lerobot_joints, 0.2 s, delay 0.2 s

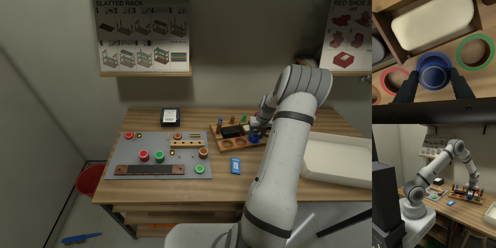R joints 23 44 91 0 44 -17, 605 -234 65, 1 0 -100, -11 -99 0, 51. Torso joints 498. Base. Head 0 44. Camera 6 150 733, 72 0 -69, 0 -100 0
{"j1.pos": 23.3, "j2.pos": 44.4, "j3.pos": 91.5, "j4.pos": 0.3, "j5.pos": 43.9, "j6.pos": -17.3, "grip.pos": 46, "t1.pos": 497.6, "forward.pos": 0.0, "left.pos": 0.0, "turn_left.pos": 0.0, "pan.pos": 0.0, "tilt.pos": 44.0}

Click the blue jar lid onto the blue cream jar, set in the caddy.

{"j1.pos": 23.3, "j2.pos": 44.1, "j3.pos": 91.5, "j4.pos": 0.3, "j5.pos": 44.1, "j6.pos": -17.3, "grip.pos": 60, "t1.pos": 497.6, "forward.pos": 0.0, "left.pos": 0.0, "turn_left.pos": 0.0, "pan.pos": -0.1, "tilt.pos": 44.0}
